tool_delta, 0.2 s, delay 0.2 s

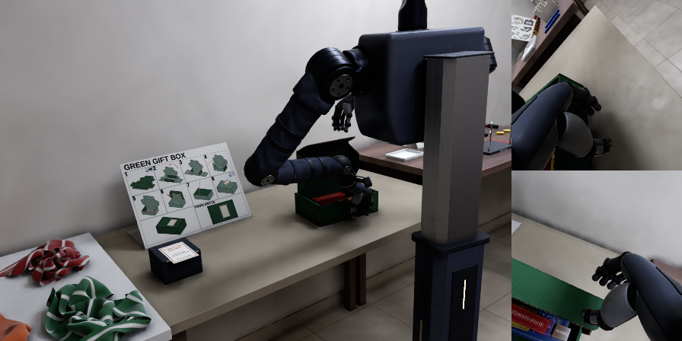R 296 357 1696, -17 97 -15, -40 7 91, 46, tips 15 17 124, 21 77 125, 4 78 125, -13 78 122, -27 80 109. L 319 620 1486, -7 99 8, -80 -1 -61, 45, tips 15 -17 124, 21 -77 125, 4 -77 125, -13 -77 122, -28 -80 109. Base. Camera 658, -2 28 96, 100 7 0

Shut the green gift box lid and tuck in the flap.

R529501509504505498501t500500500i500501500m500500500r500500500l500500500 L500500500500500500501t500500500i500499500m500499500r500500500l500500500 B500500500
